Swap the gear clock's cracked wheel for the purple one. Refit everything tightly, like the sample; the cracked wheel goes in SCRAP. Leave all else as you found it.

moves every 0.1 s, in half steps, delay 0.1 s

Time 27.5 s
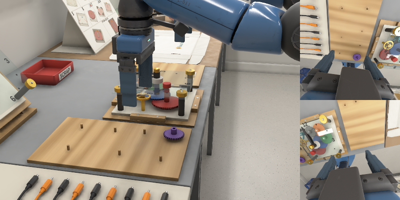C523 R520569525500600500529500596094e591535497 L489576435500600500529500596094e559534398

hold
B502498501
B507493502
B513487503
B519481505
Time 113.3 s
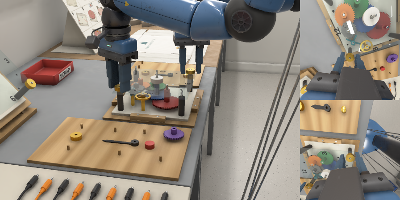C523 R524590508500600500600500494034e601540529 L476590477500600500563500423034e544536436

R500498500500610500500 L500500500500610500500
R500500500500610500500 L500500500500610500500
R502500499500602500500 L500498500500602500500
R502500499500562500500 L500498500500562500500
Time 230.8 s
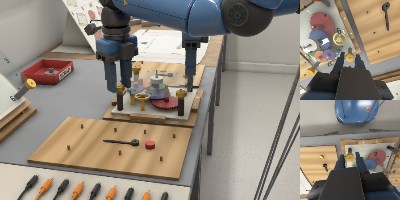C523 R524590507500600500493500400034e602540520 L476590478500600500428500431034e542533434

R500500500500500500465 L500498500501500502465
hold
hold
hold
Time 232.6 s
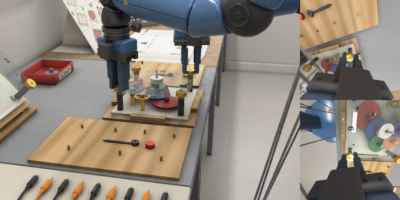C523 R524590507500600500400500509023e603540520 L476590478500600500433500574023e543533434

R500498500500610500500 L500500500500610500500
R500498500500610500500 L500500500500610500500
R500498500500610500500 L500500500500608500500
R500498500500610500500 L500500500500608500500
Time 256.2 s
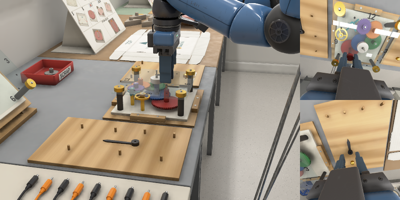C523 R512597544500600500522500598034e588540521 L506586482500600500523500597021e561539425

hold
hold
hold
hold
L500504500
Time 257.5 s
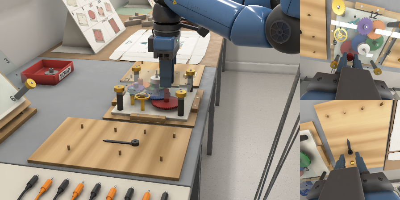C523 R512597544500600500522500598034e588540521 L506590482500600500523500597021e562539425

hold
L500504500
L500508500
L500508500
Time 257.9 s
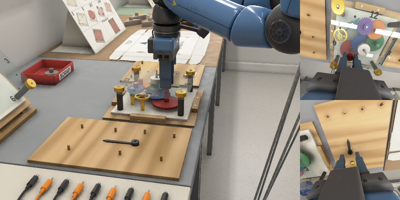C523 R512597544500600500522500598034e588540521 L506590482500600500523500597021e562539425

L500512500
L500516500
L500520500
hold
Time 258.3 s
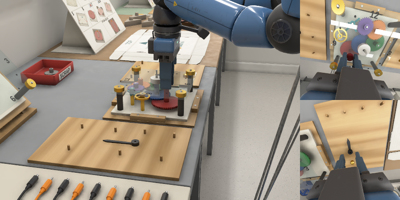C523 R512597543500600500522500598034e588540521 L506590482500600500523500597021e562539425

L500516500
L500506500
L500498500
L500496500
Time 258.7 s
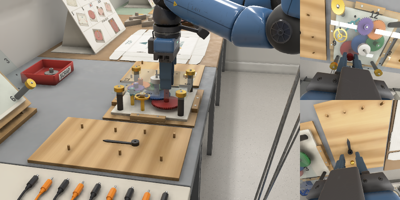C523 R512598544500600500522500598034e588540521 L506590482500600500523500597021e562539425

hold
L500494500
hold
hold
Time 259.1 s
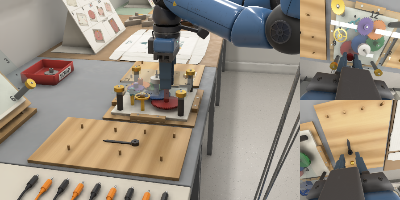C523 R512597544500600500522500598034e588540521 L506590482500600500523500597021e562539425

L500500500
hold
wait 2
R500518500 L500500500500500500517
R500534500
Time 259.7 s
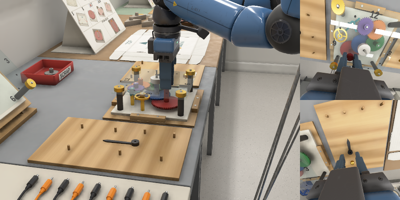C523 R512598544500600500522500598034e588540521 L506590482500600500523500597021e562539425

R500536500
R500530500501498502500
R500518500
hold
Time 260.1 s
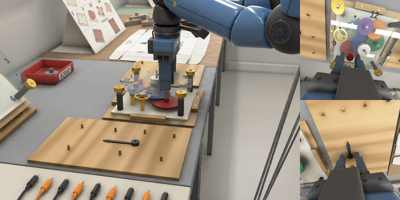C523 R512605544500600500521500598034e588540521 L506590482500600500523500597038e562539425

hold
R500498500500500500466
hold
hold
hold
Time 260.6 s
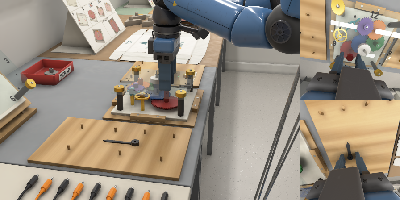C523 R512605544500600500521500598034e588540521 L506590482500600500523500597038e562539425

hold
hold
hold
hold
R500478500 L500476500
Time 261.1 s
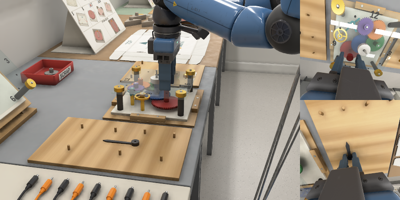C523 R512605544500600500521500598017e588540521 L506590482500600500523500597038e562539425

R500452500 L499452494500500500496
R502426499 L488442472
R501408495 L479448445
R496404477 L470468423
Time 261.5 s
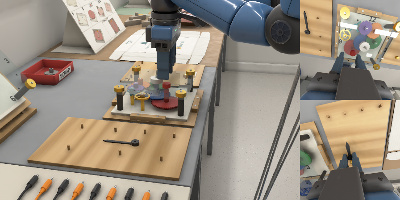C523 R512590543499600500521500598017e589540521 L504579476500600501523500597038e562539424

R489414455 L463490408
R483448429 L460500403
R478480408499502498500 L460502403
R476494398 L461500404
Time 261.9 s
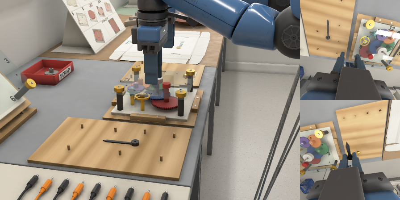C523 R508578529500600501522499598017e585540520 L496578456500600501523499597034e564540419

R475498396 L460504407498498501500
R478500397 L465526414
R478502397 L470550427
R476502402498502501500 L482568455
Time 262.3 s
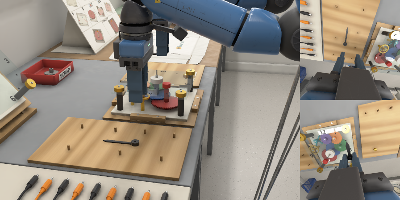C523 R503578507500600501522499598017e580539517 L488583437500600501522499597034e564540416

R479502415 L492576484
R487508440 L498564497
R493514465 L500542500
R497510483 L501520502
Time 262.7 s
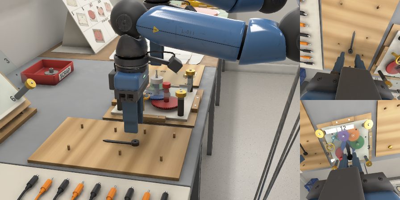C523 R500580493500600500523500597017e576538513 L487597435500600500522500597034e564540416

R500502496500500500500
hold
hold
L500500500
hold
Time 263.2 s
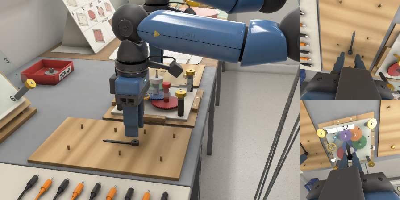C523 R500580492500600500523500597017e576538513 L487598435500600500522500597034e565540416

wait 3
R500500500
R501504502
R501508502
R500510500
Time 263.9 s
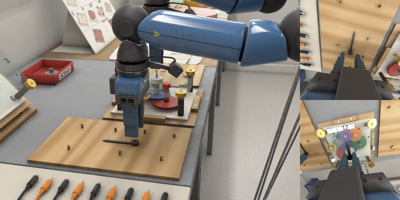C523 R500581493500600500523500597017e576538513 L487598435500600500522500597034e565540416

R500510500
R500510500
R500510500
R500510500
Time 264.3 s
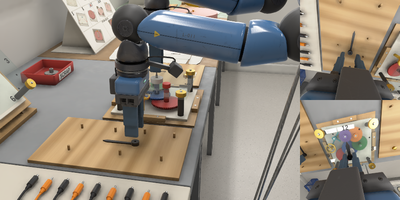C523 R500583492500600500523500597017e576538513 L487598435500600500522500597034e565540416

R503510501
R503512501
R500512500
R500508500
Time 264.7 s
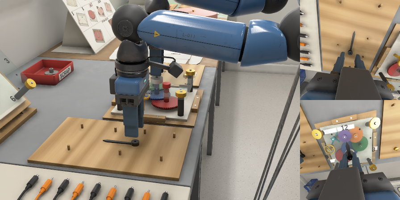C523 R500586493500600500523500597017e577538513 L487598435500600500522500597034e565540416

hold
hold
hold
R500504500
R500508500
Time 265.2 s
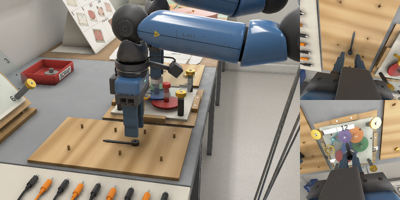C523 R500587493500600500523500597017e577538513 L487598435500600500522500597034e565540416

R500508500
R500510500
R500514500
R500516500
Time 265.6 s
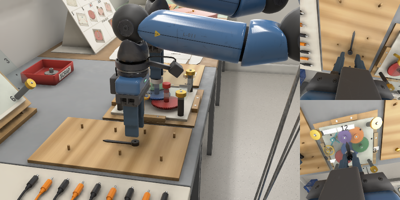C523 R500587493499600500523500597017e577538513 L487597435500600500522500597034e565540416

R500518500
R500514500
R500504500
R500496500
R500494500
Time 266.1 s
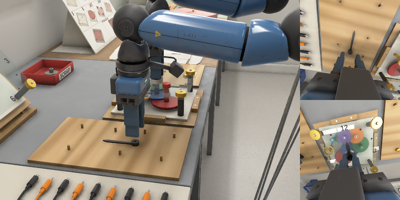C523 R500588493500600500523500597017e577538513 L487598435500600500522500597034e565540416

hold
hold
R502498499
hold
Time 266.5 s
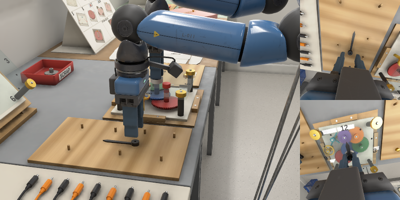C523 R500588493500600500523500597017e577538513 L487597435500600500522500597034e565540416

hold
hold
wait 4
R500500500500500500517 L502502499
L500516500
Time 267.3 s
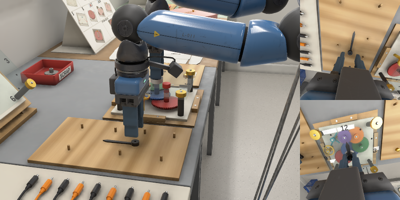C523 R500588493500600500523500597017e577538513 L487598435500600500522500597034e565540416

L500530500
L498534501
L498532501
L501518502
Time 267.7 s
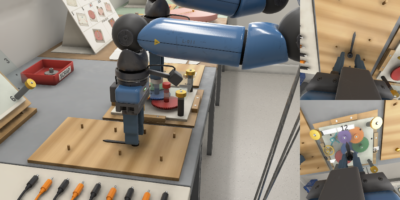C523 R500588493500600500523500597034e577538513 L487604435500600500522500597034e564540416

hold
hold
L500500500500500500466
hold
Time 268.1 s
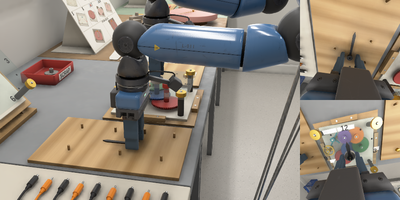C523 R500588493500600500523500597034e577538513 L487605435500600500522500597034e564540416

hold
hold
hold
R502498499
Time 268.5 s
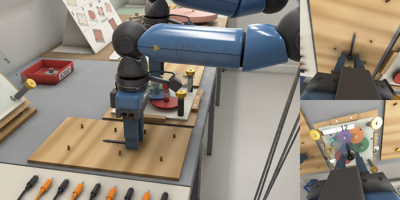C523 R500588493500600500523500597034e577538513 L487606435500600500522500597018e564540416

hold
hold
hold
hold
R501476502 L500478500
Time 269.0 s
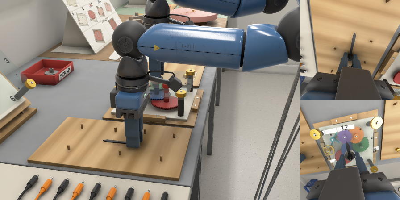C523 R500587492500600500523500597034e577538513 L487605435500600500522500597017e564540416

R502452508 L500456500
R517454536 L502432499
R534468568 L503412501
R543484586 L505406516
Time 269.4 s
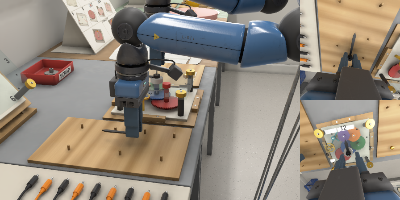C523 R502580496500600500523500597034e578538514 L487597435500600500522500597017e565540416

R546494591 L507414535
R548500595 L514442562
R546500596 L518472585
R545500594502502499500 L520490595
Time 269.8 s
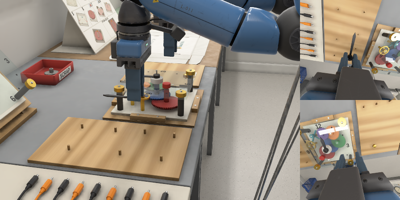C523 R513578518500600500523500597034e591540519 L489579445499600500522500597017e561540418

R544506593 L524496598502502499500
R542526585 L524500598
R536548572 L522500599
R522568545 L522500599
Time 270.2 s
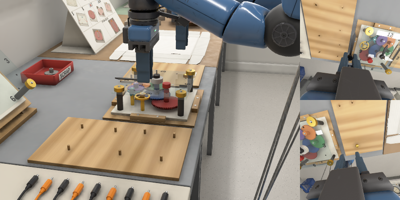C523 R521580535500600500524500597034e597540519 L493578464500600500523500597017e559539422

R509578518 L521500597
R502564503 L520502591
R498542501 L517504579502502499500
R500520500 L513508553
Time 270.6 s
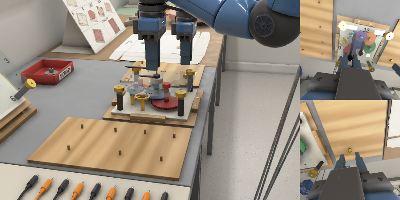C523 R524595541500600500524500597034e600540518 L498578485500600500523500597017e555537431

L508512528
L503508512
L502502503
hold
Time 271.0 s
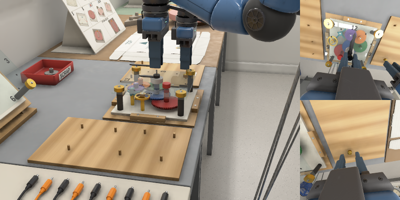C523 R524597541500600500524500597034e601540518 L500580493500600500524500597017e553536435

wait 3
R500500500
hold
hold
L499502498
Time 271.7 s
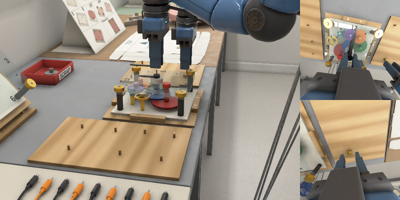C523 R524597541500600501524500597034e601540518 L500580493500600500524500597017e553536435

L497506499
L497508499
L500508500
L500510500
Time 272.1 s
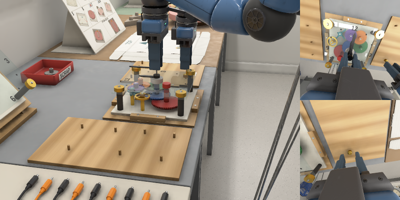C523 R524597541500600501524500597034e601540518 L500581493500600500524500597017e553536435

L500510500
hold
hold
hold
L500506500
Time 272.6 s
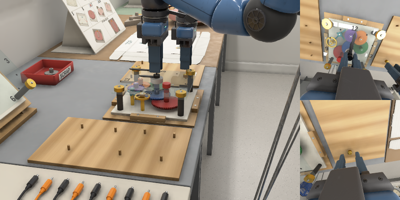C523 R524597541500600501524500597034e601540518 L500583493500600500524500597017e553536434

L500512500
L500514500
L500512500
L500512500
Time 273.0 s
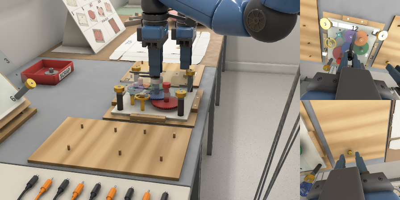C523 R524597541500600501524500597034e601540518 L500585493500600500524500597017e554536434

L502518499
hold
hold
L499506498
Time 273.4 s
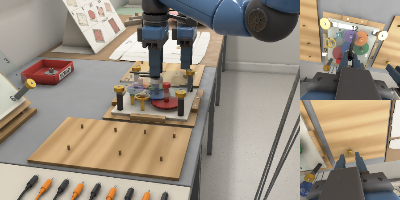C523 R524597541500600501524499597034e601540518 L500585493500600500524500597017e553536434

L499496498
L500494500
hold
hold
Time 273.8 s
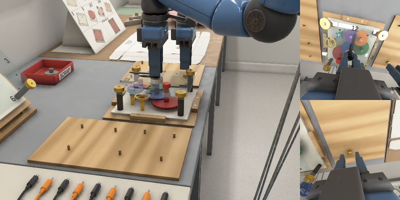C523 R524598541500600500524500597034e601540518 L500585493500600500524500597017e554536434

L502498499
hold
hold
hold
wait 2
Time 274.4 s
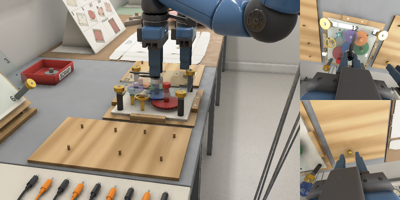C523 R524597541500600500524500597034e600540518 L500585493500600501524499597017e554536434

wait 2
R500502500 L500500500500500500517
R500516500
R500532500
R500536500
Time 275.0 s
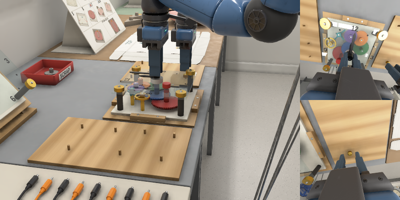C523 R524601541500600500524500597034e600540518 L500585493500600501524499597029e554536434

R498530501
R498518501
hold
L502498499
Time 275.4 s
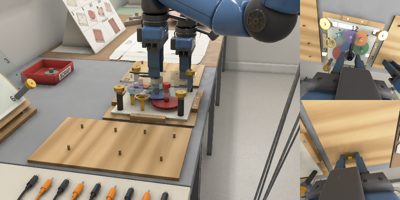C523 R524606541500600500524500597034e600540518 L500586493500600501524499597034e554536434

R502500499498500501466
hold
L500500500
hold
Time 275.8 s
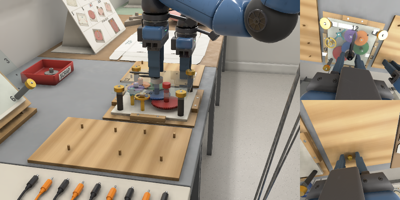C523 R524606541500600500524500597034e600540518 L500585493500600501524499597034e554536434

hold
R500498500
hold
hold
hold
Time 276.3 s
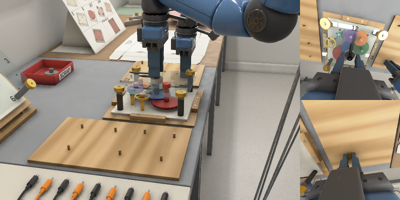C523 R524605541500600500524500597015e600540518 L500585493500600501524499597034e554536434

hold
R500478500 L501474497
R500450500 L497454488
R500424500 L492462451
R499406494 L488482414
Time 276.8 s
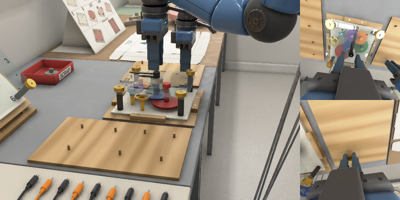C523 R524598541499600500524500597015e600540518 L499579490500600501524499597034e554536434

R490404476 L485494394
R479416457 L482498389
R466448432 L482500389
R456478412 L482502392
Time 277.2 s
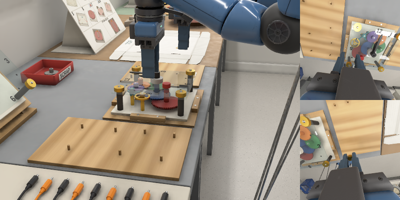C523 R520579535499600500524500597015e597540519 L496578468500600501524499597034e559539424

R454496404499500498500 L483502394
R453500402 L483500394
R453500402 L485500397
R453500402 L485500406
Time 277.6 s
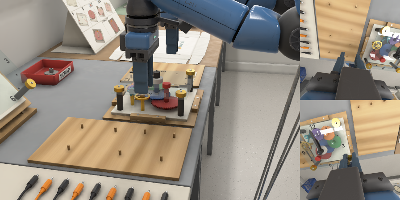C523 R509578511500600501524499597015e586540518 L492578442500600501524499597034e565540416

R454502409 L490500429
R460504419 L493500453
R472508442 L496502477
R485512467
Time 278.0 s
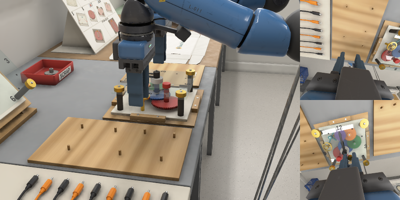C523 R501579494500600500524499597015e576538514 L490578430500600501524499597034e566540415

R494510487
R498502497 L501498502498500501500
hold
hold
